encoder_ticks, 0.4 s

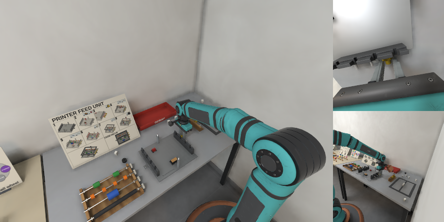R joints 28 -3 119 0 64 78, 528 -246 33, 0 0 -100, 96 -28 0, 24. Camera 143 375 793, 51 -61 -61, -78 -63 -1
2364,2011,3402,2050,2775,2940,24

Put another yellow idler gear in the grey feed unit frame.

2395,2013,3350,2050,2826,2909,24
